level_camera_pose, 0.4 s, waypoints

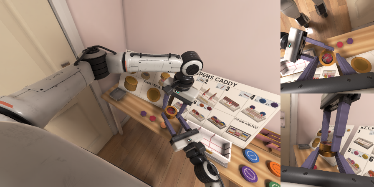R 153 463 292, -33 0 94, 94 1 33, 59. L 154 428 287, 0 100 0, -73 0 68, 68. Base. Camera 591, 0 73 69, 100 0 0
R538616323467500594594501533059 L539607322500600500427500568068 B500500500

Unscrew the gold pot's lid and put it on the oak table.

R538616323468500595595500532046 L538607322500600500426500568047
